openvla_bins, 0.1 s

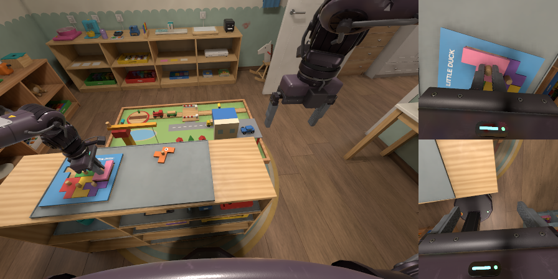R 217 -48 419, 1 65 76, 100 -3 2, 110. L -447 124 646, 8 65 76, 28 72 -64, 13. Base. Camera 625, -1 -65 -76

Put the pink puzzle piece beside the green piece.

128 128 128 128 128 128 255 128 129 130 128 128 128 1 128 128 128
